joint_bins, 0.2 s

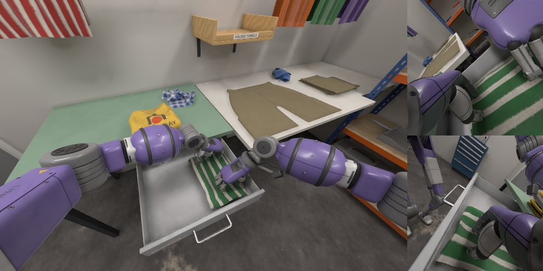R joints 83 46 -77 97 97 -60 -68, 425 -104 726, 0 0 -100, -26 96 0, 35, tips 15 21 124, 21 71 125, 4 71 125, -12 72 121. L joints 93 20 -87 77 64 -40 -9, 567 -42 724, 13 5 -99, -40 92 0, 34, tips 15 -23 124, 21 -73 126, 4 -71 125, -12 -71 122. Torso joints 369. Base. Head 0 45. Camera 186 0 1250, 71 0 -71, 0 -100 0

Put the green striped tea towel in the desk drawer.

136 133 129 140 131 123 138 93 128 129 128 128 128 128 128 128 128 128 128 128 137 134 127 143 128 120 139 90 128 128 128 128 129 127 128 128 128 128 128 128 128 128 128 128 128 128
